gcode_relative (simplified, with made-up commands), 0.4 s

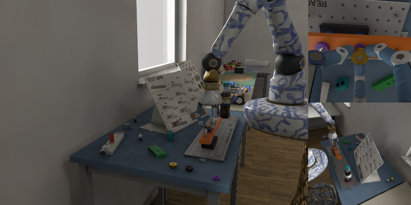R 342 241 106, 0 0 -100, 44 90 0, 20, tips 0 -18 146, 16 8 146, -16 9 146. Base. Camera 154 1239 445, 38 -89 -24, -92 -39 -2

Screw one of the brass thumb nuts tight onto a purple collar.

G91 G1 X0.6 Y1.2 Z-0.1 A-0.1 B0.1 C-51.2 S5.4
